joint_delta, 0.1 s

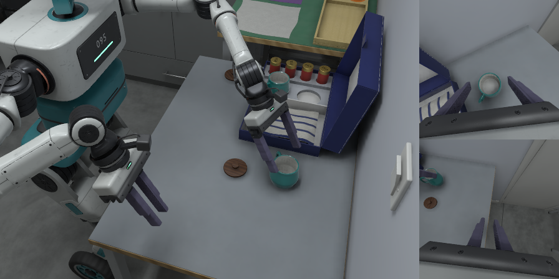R joints 79 79 -59 122 -97 90 41, 452 -360 219, 42 1 -91, 0 -100 -1, 26. L joints 96 9 -108 66 -99 51 43, 673 -6 104, 50 -19 -85, -36 -93 0, 108. Torso joints 314. Base. Camera 717 -773 945, -23 65 -72, 95 32 -1

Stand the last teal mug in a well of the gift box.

L500502499503499499502500 B500500500
